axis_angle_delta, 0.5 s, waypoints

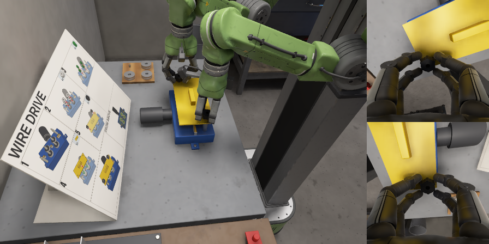R 395 -17 114, 0 0 -100, 100 -8 0, 20, tips 19 -18 146, 18 18 146, -18 18 146, -18 -18 146. L 336 153 113, 0 0 -100, -38 -92 0, 20, tips 19 18 146, 18 -18 146, -18 -18 146, -18 18 146. Base. Camera 498 650 635, -13 -66 -74, -99 13 6

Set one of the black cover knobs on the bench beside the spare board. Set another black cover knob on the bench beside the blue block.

right position: 0.0 -0.2 -0.1; rotation: 0.00 0.02 1.00 2.6; gripper: 0.5; thumb: 0.0 0.8 0.0; index: 0.0 -0.7 0.0; middle: 0.0 -0.6 0.0; ring: 0.0 0.9 0.0
left position: 0.0 0.0 -0.1; rotation: -0.01 0.03 1.00 2.1; gripper: 0.5; thumb: 0.0 -0.8 0.0; index: 0.0 0.7 0.0; middle: 0.0 0.9 0.0; ring: 0.0 -0.7 0.0
base: 0.0 0.0 0.0
